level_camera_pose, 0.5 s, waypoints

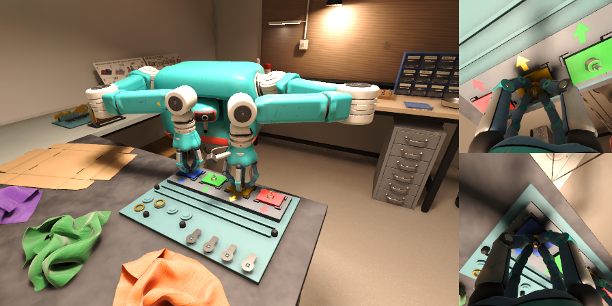R -133 372 635, 1 100 1, 85 0 -52, 15, tips 0 -13 121, 15 0 122, 0 15 122, -15 0 122. L 22 376 544, -1 100 0, -98 -1 21, 21, tips 0 17 123, 18 0 123, 0 -18 123, -17 0 123. Base. Camera 1221, -1 46 89, 100 3 0
R467593409501600501585500448015t500500500i500500500m500500500r500500500 L506594386499600500402499521021t500500500i500500500m500500500r500500500 B500500500

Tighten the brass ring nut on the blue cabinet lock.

R467594409501600501491501400000t500510494i481500489m500481489r518500489 L506594386499600500475499597000t500485492i480500490m500521489r519500490 B499500500
